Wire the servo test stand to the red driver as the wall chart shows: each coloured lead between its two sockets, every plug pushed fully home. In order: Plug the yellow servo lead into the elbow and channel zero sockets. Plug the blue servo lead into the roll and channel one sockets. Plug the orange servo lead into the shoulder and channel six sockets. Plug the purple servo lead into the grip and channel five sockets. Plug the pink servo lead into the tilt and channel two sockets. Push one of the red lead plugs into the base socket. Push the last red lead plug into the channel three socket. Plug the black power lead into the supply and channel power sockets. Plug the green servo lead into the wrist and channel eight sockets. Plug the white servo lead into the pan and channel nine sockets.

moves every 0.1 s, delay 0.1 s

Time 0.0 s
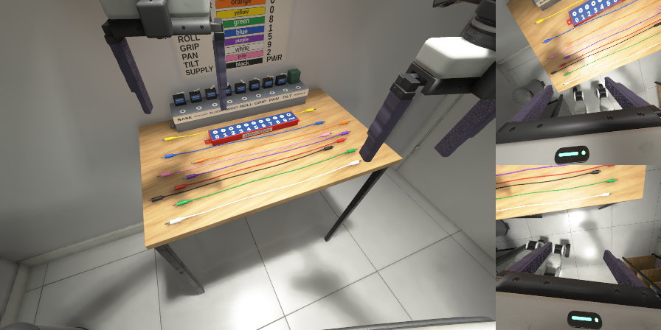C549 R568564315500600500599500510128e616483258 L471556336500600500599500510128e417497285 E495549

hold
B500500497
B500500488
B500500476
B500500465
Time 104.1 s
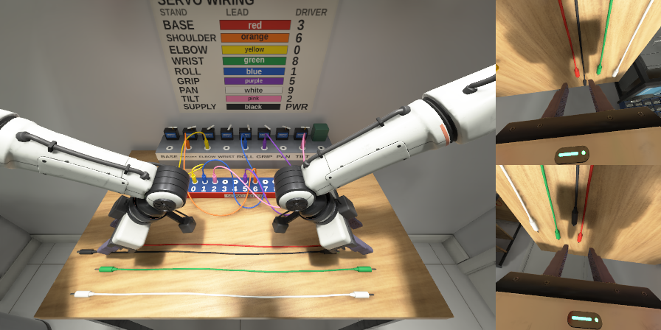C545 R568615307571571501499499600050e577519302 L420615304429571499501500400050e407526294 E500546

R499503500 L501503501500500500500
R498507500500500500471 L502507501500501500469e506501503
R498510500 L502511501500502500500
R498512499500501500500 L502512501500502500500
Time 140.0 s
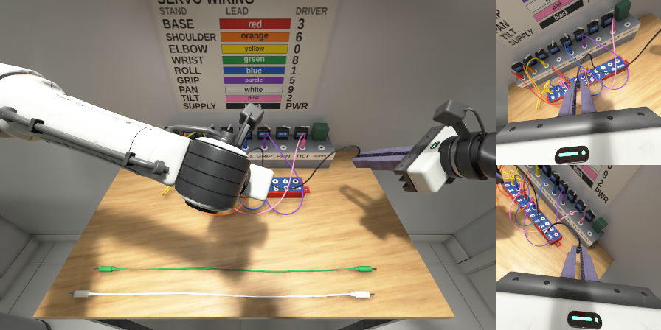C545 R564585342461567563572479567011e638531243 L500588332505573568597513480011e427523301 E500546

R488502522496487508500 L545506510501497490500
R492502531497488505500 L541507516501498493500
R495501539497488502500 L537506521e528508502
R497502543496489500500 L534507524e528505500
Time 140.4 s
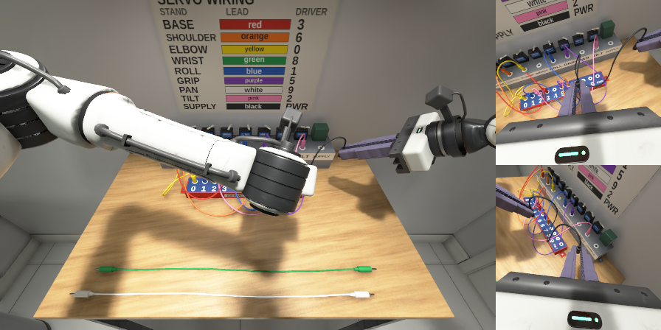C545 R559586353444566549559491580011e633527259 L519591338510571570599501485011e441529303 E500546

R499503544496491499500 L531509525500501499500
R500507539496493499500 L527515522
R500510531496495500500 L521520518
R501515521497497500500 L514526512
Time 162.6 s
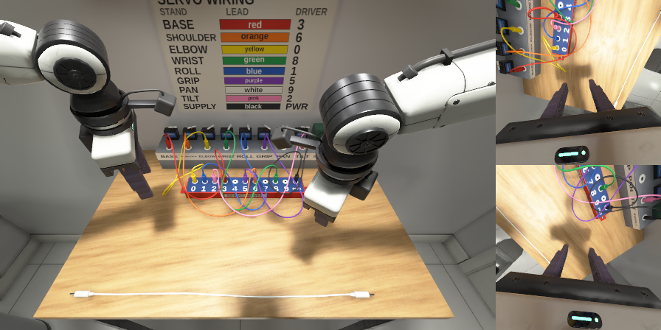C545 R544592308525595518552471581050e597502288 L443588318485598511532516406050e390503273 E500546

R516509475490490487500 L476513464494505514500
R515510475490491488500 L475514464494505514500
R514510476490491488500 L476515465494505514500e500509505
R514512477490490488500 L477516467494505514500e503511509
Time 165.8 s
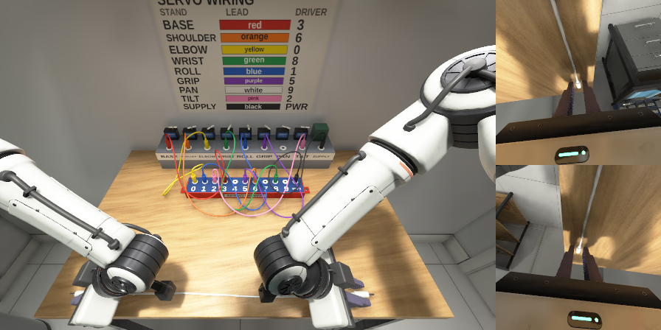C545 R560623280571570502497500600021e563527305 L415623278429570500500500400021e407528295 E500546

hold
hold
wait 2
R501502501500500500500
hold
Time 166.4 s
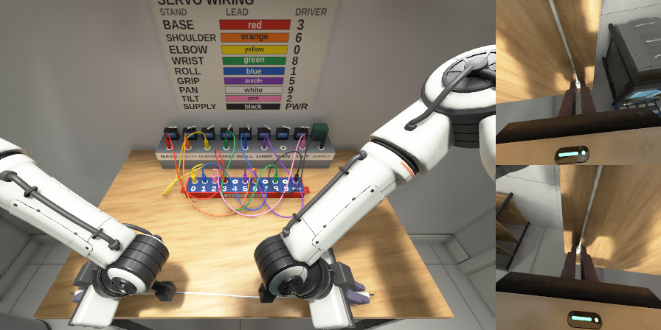C545 R560623280571571502497500600010e563527305 L415623278428570500500500400011e407528295 E500546

hold
R500497501 L500499500
R499491501 L501492501
R497483503502501501500 L504483503502499498500
R496479507505501502500 L506478506503499497500
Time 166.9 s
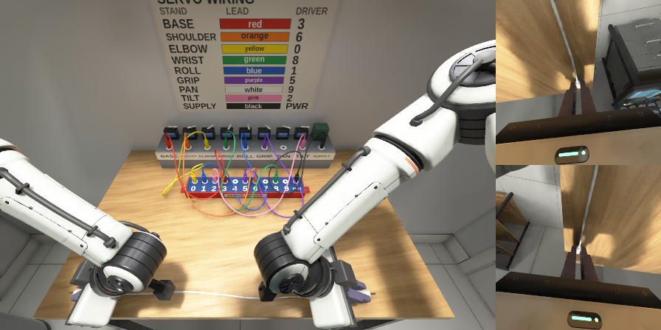C545 R560619280570571503497499600010e565524304 L416619278430571501500501400011e406525294 E500546

R497479512509502504500 L508478511505498494500
R497480518512503506500 L509480517507497492500
R498483523515503507500 L510482521509497490500
R498486526517503508500 L510485523510497489500
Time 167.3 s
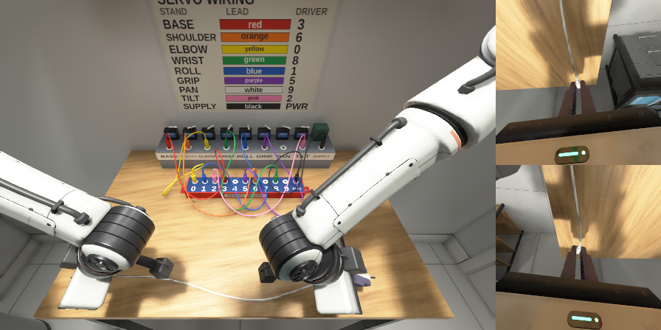C545 R558611288564576513502481598010e570514302 L419610285439579506505511401011e398516287 E500546

R498487527518503508500e511478491 L511486525511497488500
R499487528518504508500 L511486525511497488500
R499486528519504509500 L511486525511496488500
R499486528519504509500 L511486526511496488500
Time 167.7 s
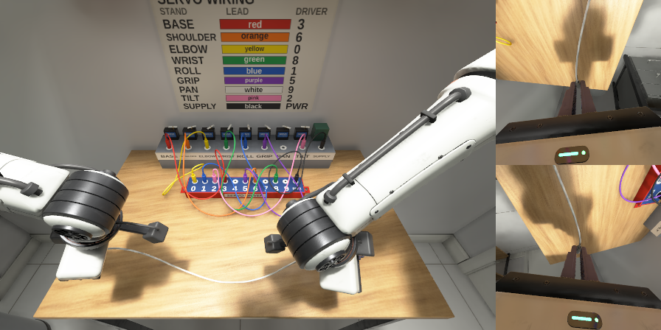C545 R558605300555578531511456589010e576505298 L424604296453587517513526404011e389512277 E500546

R499486528518504508500 L511486526511497488500e479507480
R499486527518503508500 L510485525511497488500
R499486527519503509500 L510485525511496488500
R499486527518504510500 L511485525511496488500
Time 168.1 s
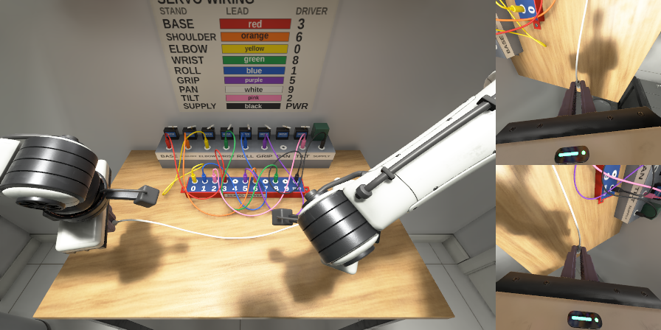C545 R557598312546573549524436573010e582501295 L429597307468590529524538411011e381514269 E500546

R500486527516504511500 L512486523511495488500
R500487525514504513500 L512487521511493487500
R500488523512504515500 L513489519510491487500
R500489522510504517500e541511485 L514490517510490487500
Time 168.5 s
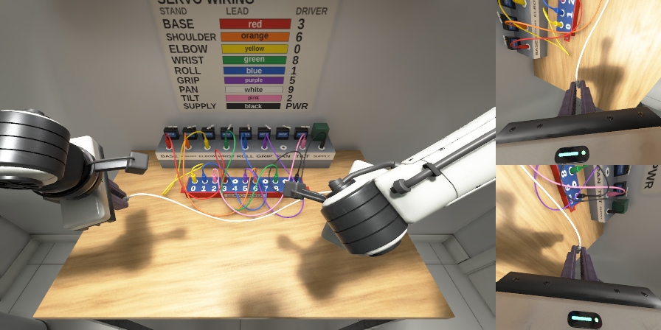C545 R557592323536570562542429556010e592500290 L434592317481589541541545421011e377516264 E500546

R501490522509503518500e545516482 L514490516510490487500
R501490522509503518500e544520480 L514490515509490487500
R500489521509503518500e541523479 L513491515509489487500
R501489521509504518500 L514491515509489487500
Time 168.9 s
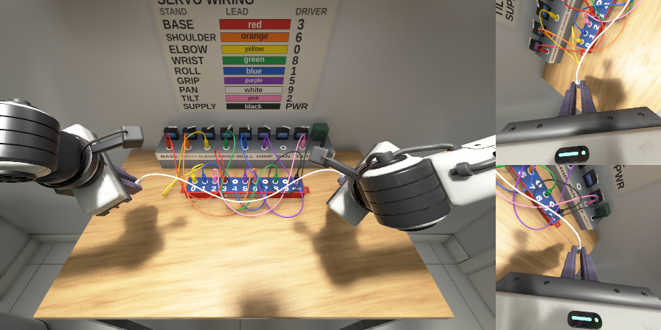C545 R557588332520570569563437545010e611509282 L440588324490585552562546436011e377517263 E500546

R500489521509503518500 L515490514509489486500
R496490519508503518500 L517492513509489486500
R490492514506502518500 L523495511508489486500
R484495510504500517500 L530498508507489486500
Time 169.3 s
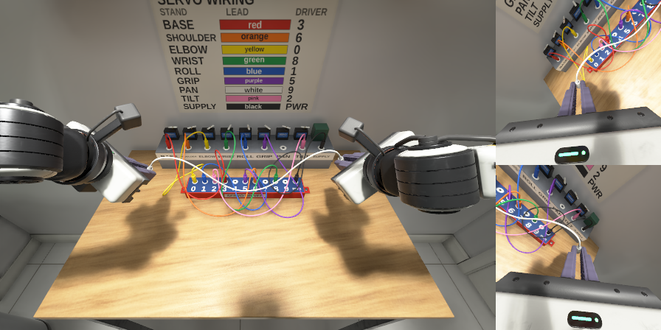C545 R555584340505565576581453536010e621515275 L447584330498579562580538454011e378518267 E500546

R477498506502498516500 L536501505506488485500e522498528
R471500503501496516500 L541504502505488485500e528498533
R468502502499493515500 L543506501503489485500
R468503503498490514500e504506497 L544506501502490484500
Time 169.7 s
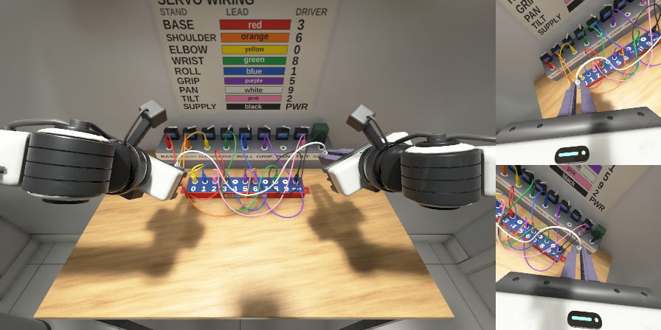C545 R543584342486564576587472540010e623519274 L465586331503574567593522472011e390518281 E500546

R469502506497488513500 L544506503502492485500
R472502508496486511500 L545507505501494487500
R479502515496486508500 L546506508501495490500e538509525
R485502523496487506500 L548506512501497493500e543507523
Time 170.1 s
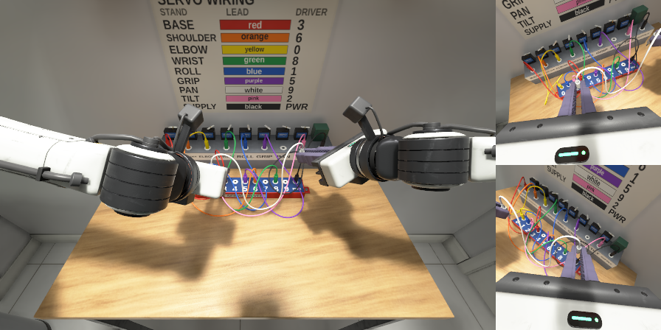C545 R531585346462563567581489557010e624521273 L484589334509571570598504483011e406523293 E500546

R491501530496489503500 L551505516500499496500e546507520
R497501534497491501500 L552505519500500498500e548507517
R500501537497492499500e485493516 L551505520e548507513
R501502537497493499500e486505518 L550507520e547508510
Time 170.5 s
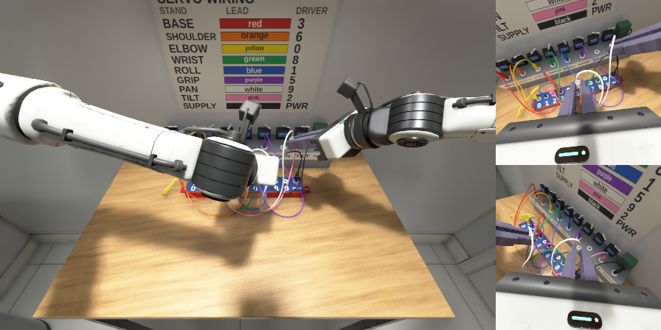C545 R529585361451566557572494569010e618516279 L507591342510571570599501485011e427526301 E500546

R500506533497493500500e487512517 L546512519e543511507
R500509528497494500500 L540517516500500499500e538514503
R500513521497496500500 L530523512
R500516514497498500500 L521528509
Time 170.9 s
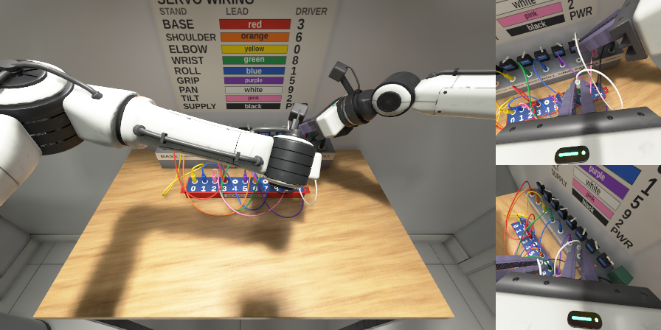C545 R528589373447569549566498575011e612522286 L524598349510571570599500486011e444532303 E500546

R500518509498499499500 L513528506
R500517506498500499500 L507525503
R500514503 L503518501
R500509501 L500510500
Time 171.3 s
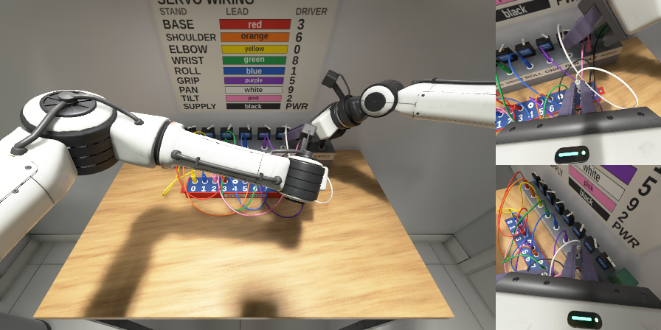C545 R528596376447571546566500575011e610527289 L528608351511571570599500485011e449539303 E500546

R500504500 L499505500
hold
hold
hold
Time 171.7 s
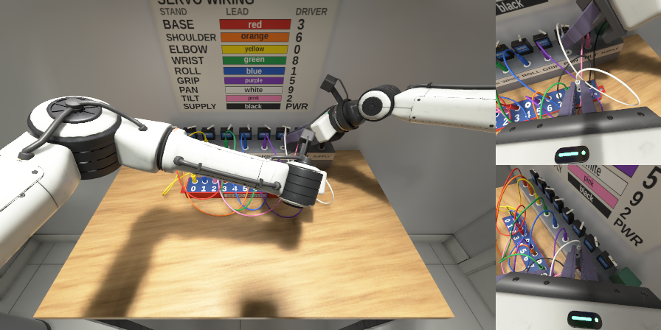C545 R528598376447571547566500575011e610528289 L528610351511571570599500485011e449540303 E500546

hold
R500502500 L500501500e501497500
R499504500 L500503500
R499507500 L500506500
R500509500 L500509500
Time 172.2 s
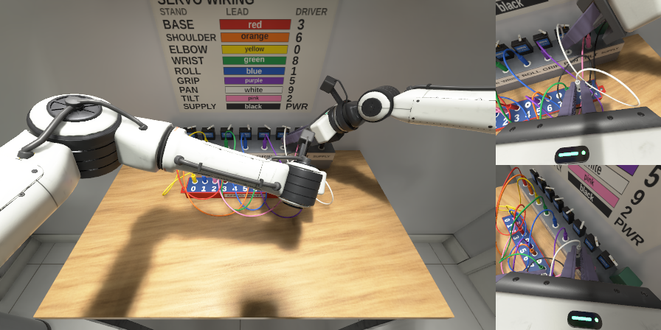C545 R528599376447571547566500575011e609528289 L528611351511571570599500485011e449540303 E500546

R500508500 L500508500
R500506500 L500508500
R500506500
hold
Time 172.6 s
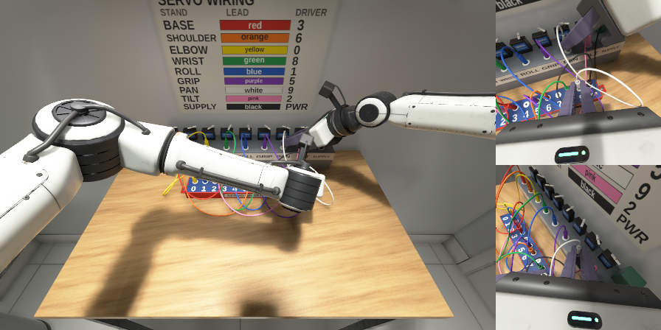C545 R528601376447570547566499575011e609530290 L528613351511570571599500485011e450542303 E500546

hold
hold
R500505500 L500505501
R500508500 L500508500
R500511500 L500511500
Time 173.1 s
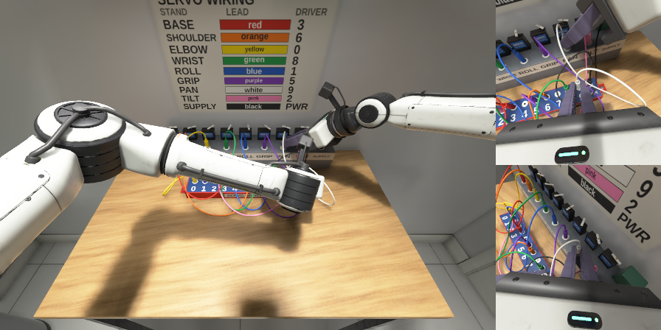C545 R528601376447570547566499575011e609530290 L528614351511570570599500485011e450542303 E500546

R500514500 L500514500
R500515500 L500515500
R500514500e497501502 L500513500
R500511500 L500512500
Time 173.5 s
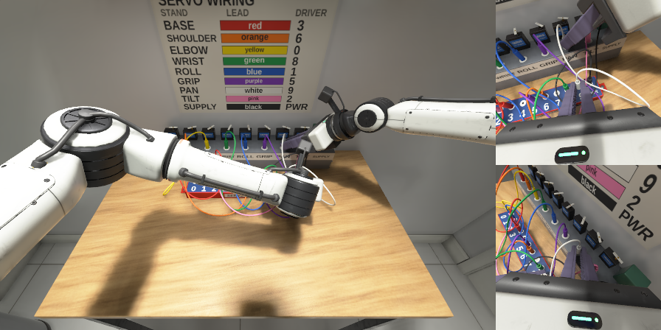C545 R528603377446570548566499575011e609531290 L528615352511569572599500485011e450544304 E500546

R500509500 L500510500
R500506500 L500507500
R500503500 L500504500e501497500
Le502497500
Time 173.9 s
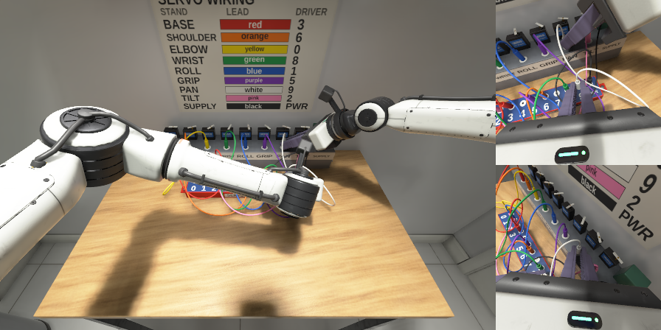C545 R528603376446570547566499575011e609530290 L528615351511569571599500485011e450543303 E500546

hold
hold
hold
R500503500499500500514 L500504500499501500515
R500503500499500500508 L500504500499501500508
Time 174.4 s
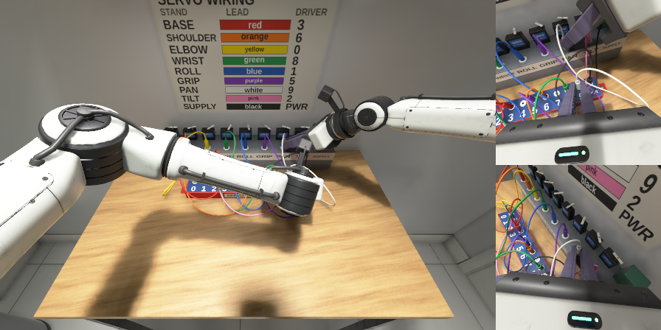C545 R528603376447570547566499575011e609530290 L528615351511570571599500485011e450543303 E500546

hold
hold
hold
hold
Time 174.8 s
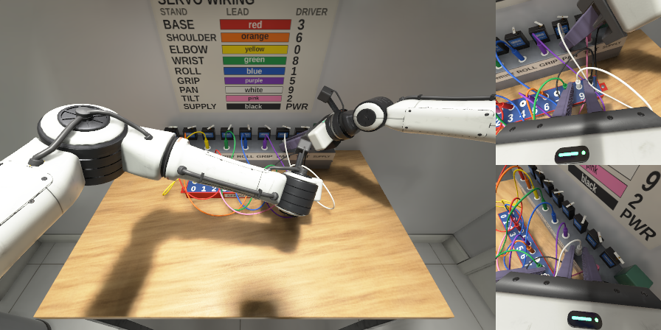C545 R528604376447571547566500575019e609530290 L528615351511570570599500484020e450543303 E500546

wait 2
R501499500 L500500499
R503497499 L500498497
R505491496500500500504 L499492493499500501504
R508484492 L497485488
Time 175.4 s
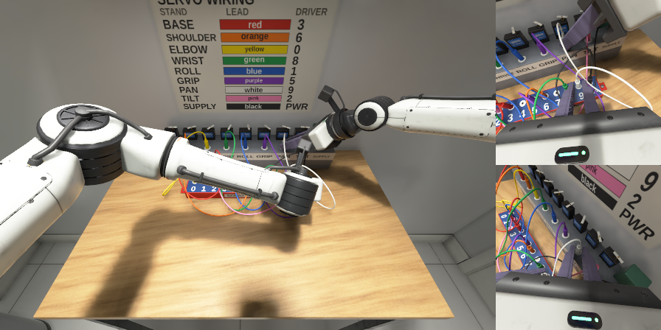C545 R529603375447571546566500575018e610529289 L528615350511570570599500484019e449542303 E500546

R513477488500499500509 L496477483500500500509
R519471484 L493471478e493481502
R522466480500500500515e513494488 L490466474500499500515e492477501
R524463477e524486470 L488463470e491477500
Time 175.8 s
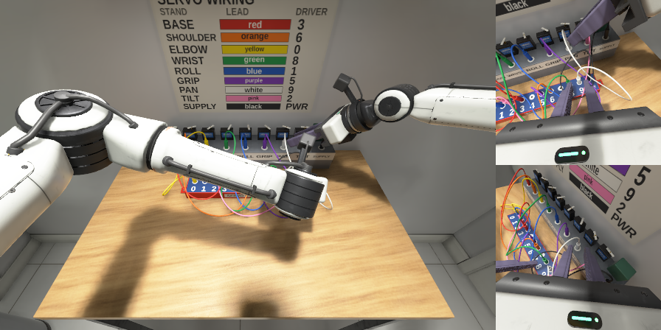C545 R536592370447571546565500576037e618525280 L526604341511571570599500484038e446534303 E500546

R525465477500500500513e522487469 L487464471500500500512
R522470479e518494473 L488468474
R517477485499500500504e513499480 L490475480500499501505
R511484490e509498485 L493483486
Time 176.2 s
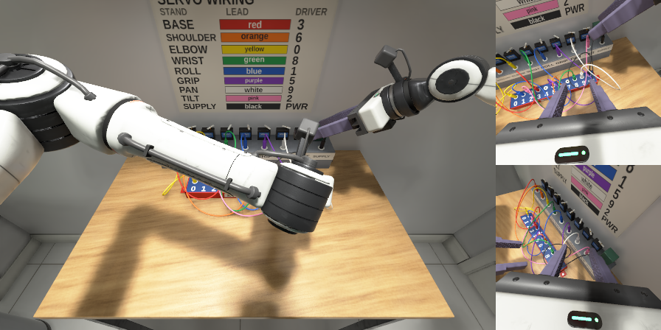C545 R546577361447571547566499575060e627521269 L521589329512570570599499484060e442526303 E500546

R507492494e505498491 L496491492
R502497497500499500500 L498497498500500500500
L500500500
hold
